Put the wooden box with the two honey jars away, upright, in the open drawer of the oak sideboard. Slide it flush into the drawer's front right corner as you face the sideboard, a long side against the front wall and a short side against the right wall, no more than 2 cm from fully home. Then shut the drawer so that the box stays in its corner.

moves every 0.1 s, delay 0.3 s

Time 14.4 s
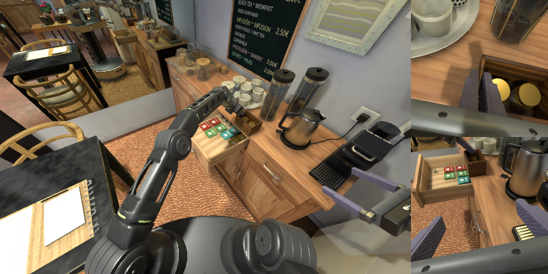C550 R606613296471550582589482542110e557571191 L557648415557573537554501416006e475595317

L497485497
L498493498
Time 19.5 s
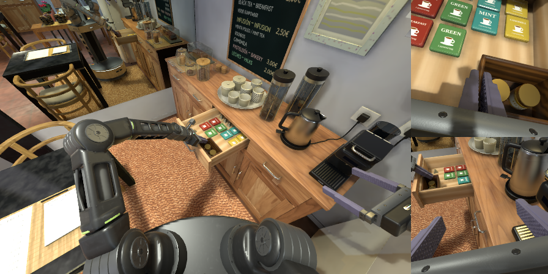C550 R607613296471550582589482542110e558571192 L501681389558573536554499416006e422581311

L501500493
L502500492
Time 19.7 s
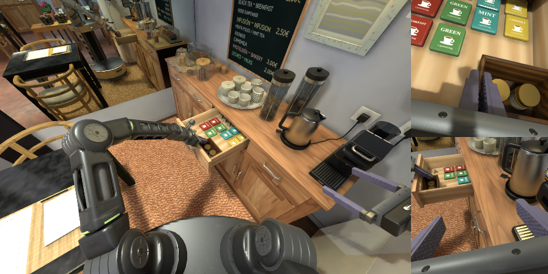C550 R607613296471550582589482542110e558571191 L501681389558573536554499416006e422581310

L499499499
hold
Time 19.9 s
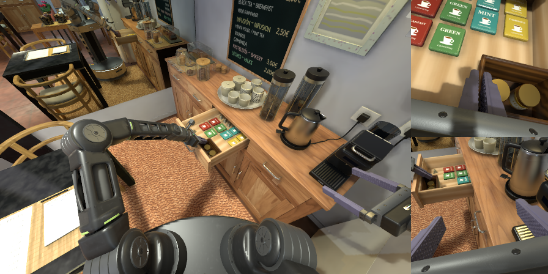C550 R607613296471550582589482542110e558571191 L501681388558573536554500416006e421580310

hold
hold
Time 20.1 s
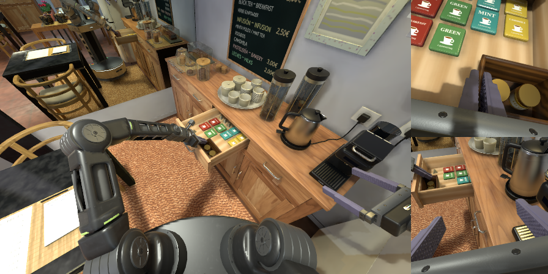C550 R607613296471550582589482542110e558571191 L501681388557573537554500416006e421580309

L500500499
hold
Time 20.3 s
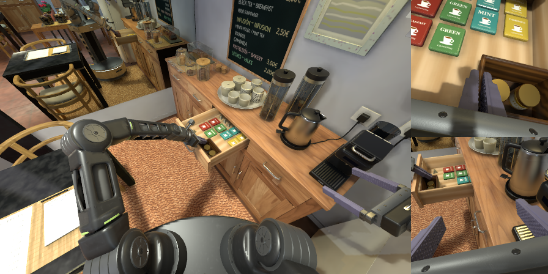C550 R607613296471550582589482542110e558571192 L501681388558573536554499416006e421580310

L500501499501500500518
hold
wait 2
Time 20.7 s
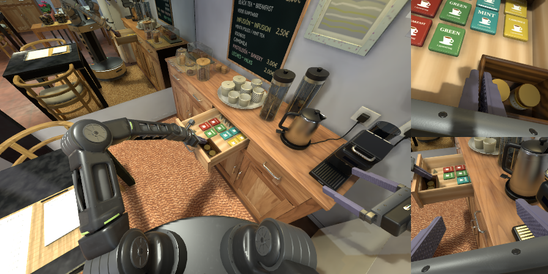C550 R607613296471550582589482542110e558571191 L501681388558573536554499416006e421580310

hold
hold
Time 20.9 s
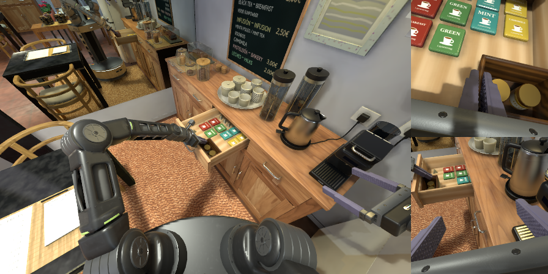C550 R607613296471550582589482542110e558571192 L501681388557573537554500416006e421580310

L499500500
L498496499
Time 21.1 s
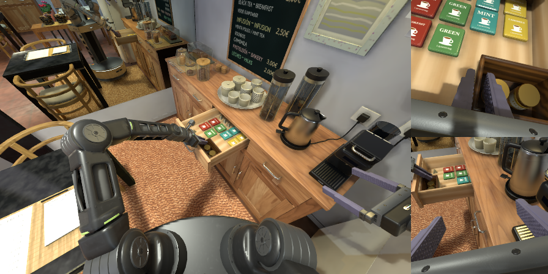C550 R607613296471550582589482542110e558571192 L501681388558573537554500416022e421580310

L497490498
L494480495
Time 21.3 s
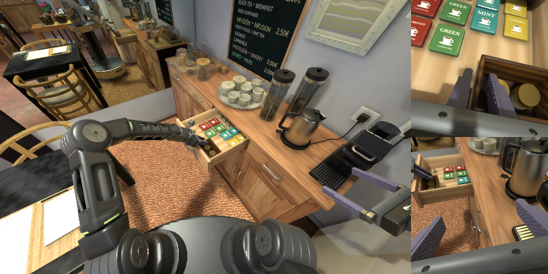C550 R607613296471550582589482542110e558571192 L501681388558573537554500416024e421580310

L491471492
L488471485
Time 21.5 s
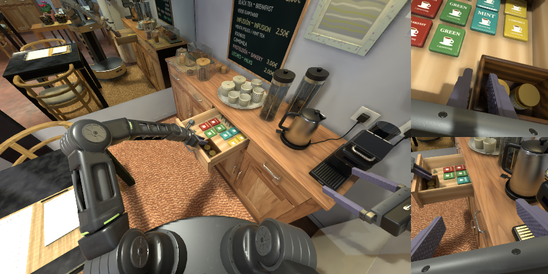C550 R607613296471550582589482542110e558571192 L501680388557573537554500416024e421580309

L487475476
L484485465500500499500
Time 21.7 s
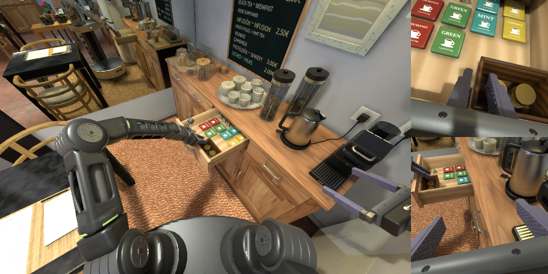C550 R607613296471550582589482542110e558571192 L499676387557573537554500416024e420577307

L482495456
L482503455500500499500
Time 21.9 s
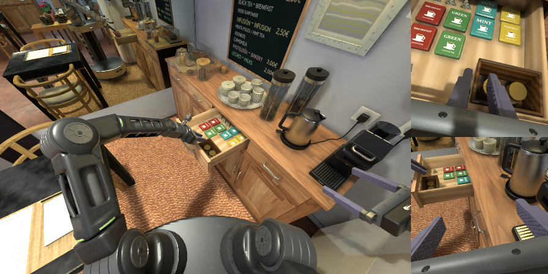C550 R607613296471550582589482542110e558571192 L497669385557573537554500416024e419571302

L485508458501500499500
L491519468
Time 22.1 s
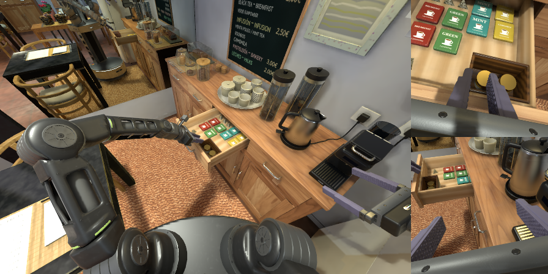C550 R607613296471550582589482542110e558571192 L493665377558573537554500416024e415567296

L496529479
L501535490
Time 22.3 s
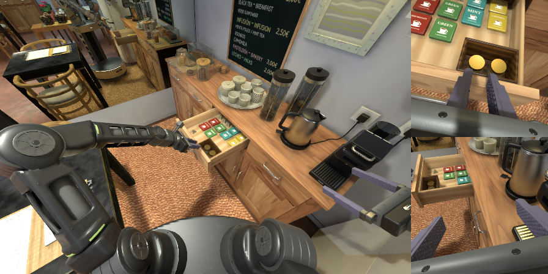C550 R607613296471550582589482542110e558571192 L489665367558572538554500416024e410564289

L505536497
L511527503
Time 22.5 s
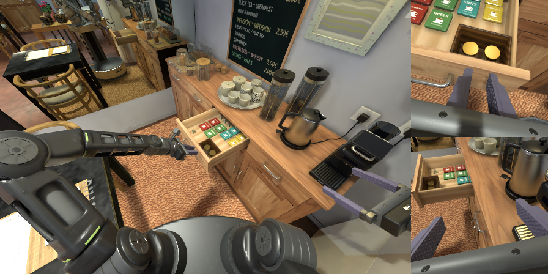C550 R607613296471550582589482542110e558571192 L487668360558572539555501416024e406566286

L516515508
L519506512
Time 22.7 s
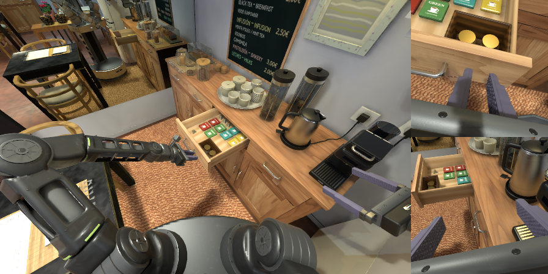C550 R607613296471550582589482542110e558571192 L487676357558572538554501416024e403571289

L522502514
L529500520
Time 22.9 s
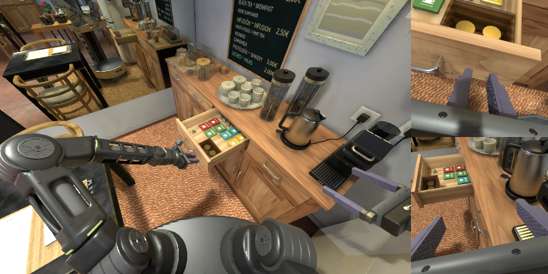C550 R607613296471550582589482542110e558571192 L490682358559572538554500416024e403576294

L537500525
L541500528
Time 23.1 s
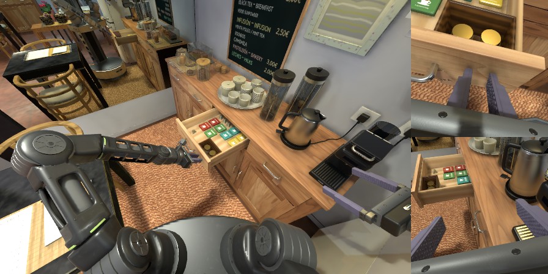C550 R607613296472550582589482542110e558571192 L494683360559572538554500416025e406577298

L542500528
L542500528
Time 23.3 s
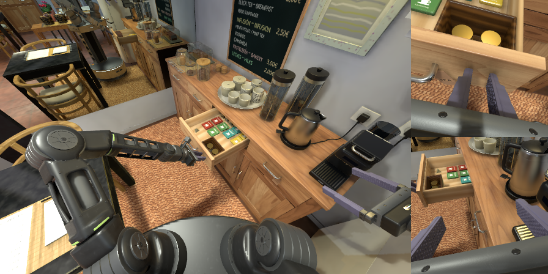C550 R607613296472550582589482542110e558571192 L500684364558572538554500416025e412577302

L541500527
L541500527
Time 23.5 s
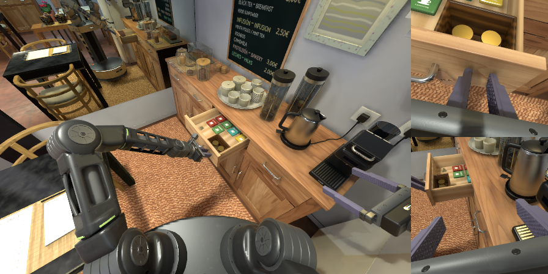C550 R607613296472550582589482542110e558571192 L509684370558572538554500416025e420577308

L542500527
L542500527
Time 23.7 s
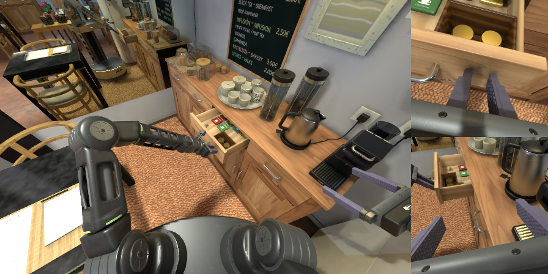C550 R607613296472550582589482542110e558571192 L518684376558572538554500416025e430578312

L541500526
L536500523e537512503
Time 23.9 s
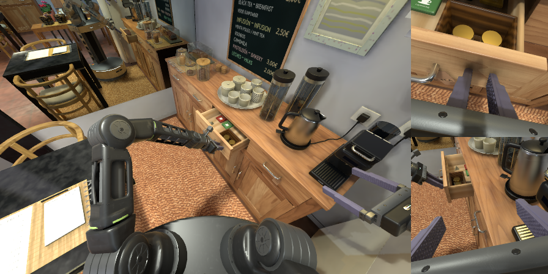C550 R607613296472550582589482542110e558571192 L527684382558572538554500416025e440580315

L530500520
L524500517
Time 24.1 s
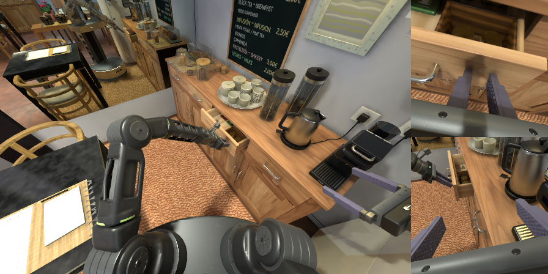C550 R607613296472550582589482542110e558571192 L536684388558572537554500416024e450582317

L521500515
L515500511
